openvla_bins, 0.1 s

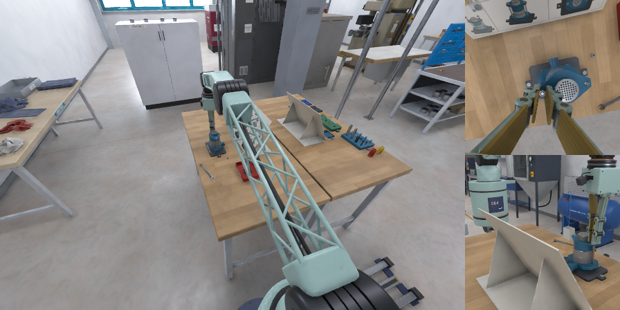R -143 -195 1281, 0 75 66, -1 66 -75, 12. Camera 858, 0 -75 -66

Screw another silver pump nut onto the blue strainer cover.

128 128 128 128 151 149 12
